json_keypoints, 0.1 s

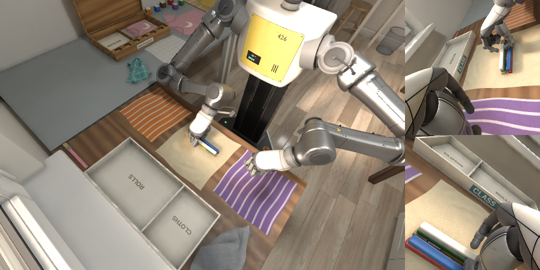R 501 -22 27, 0 0 -100, 100 -2 0, 8, tips 17 33 122, 18 69 124, 7 47 80, -11 44 71. L 497 241 113, 0 0 -100, -58 82 0, 9, tips 17 -32 123, 18 -69 124, 7 -47 80, -11 -44 71. Base. Camera 881 251 774, -46 -32 -83, -64 77 6
{"right": {"points": [501.0, -22.0, 147.5, 487.1, -22.1, 27.5, 515.2, -22.6, 27.5], "thumb": [16.8, 33.4, 122.2], "index": [18.5, 68.5, 124.1], "middle": [7.0, 46.8, 79.8], "ring": [-10.8, 43.5, 71.1]}, "left": {"points": [497.2, 240.9, 233.0, 488.6, 252.8, 113.0, 505.6, 228.7, 113.0], "thumb": [16.6, -32.2, 122.5], "index": [18.1, -69.1, 124.1], "middle": [7.0, -46.7, 79.9], "ring": [-10.8, -43.9, 70.8]}, "base": [0.0, 0.0, 0.000]}

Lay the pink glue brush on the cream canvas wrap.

{"right": {"points": [502.0, -23.7, 159.6, 487.7, -23.8, 39.6, 516.6, -24.4, 39.6], "thumb": [16.9, 32.4, 122.2], "index": [18.5, 68.4, 124.0], "middle": [6.9, 46.9, 79.6], "ring": [-10.8, 43.5, 70.3]}, "left": {"points": [497.2, 241.0, 233.0, 488.6, 252.8, 113.0, 505.5, 228.8, 113.0], "thumb": [16.9, -32.9, 122.5], "index": [18.0, -69.1, 124.0], "middle": [7.0, -46.7, 80.0], "ring": [-10.8, -43.8, 70.2]}, "base": [0.0, 0.3, 0.000]}
